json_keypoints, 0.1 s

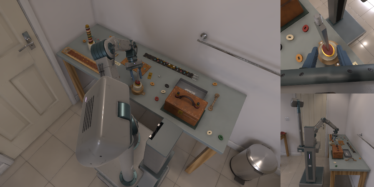R 266 -384 131, -54 32 -78, 52 85 -1, 45. Base. Camera -203 275 1118, 31 -47 -82, -81 -59 3
{"arm": {"points": [330.8, -421.9, 224.3, 249.2, -411.8, 131.0, 283.1, -356.2, 130.1]}, "base": [0.0, 0.0, 0.000]}

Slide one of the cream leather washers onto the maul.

{"arm": {"points": [343.3, -431.9, 265.2, 261.8, -421.8, 171.9, 295.7, -366.2, 171.0]}}
